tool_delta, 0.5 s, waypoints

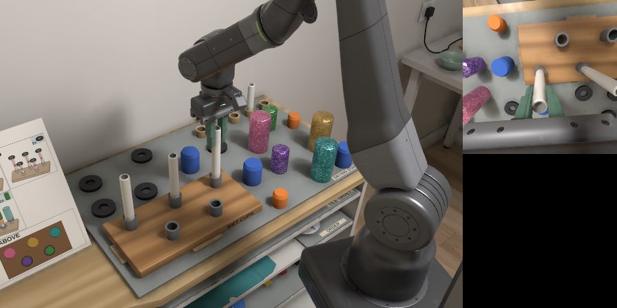R -13 664 906, 0 100 0, -78 0 -63, 20. Base. Camera 839, 2 62 79, 100 -3 0

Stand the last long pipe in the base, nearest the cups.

R499500526500499502481 B500500500
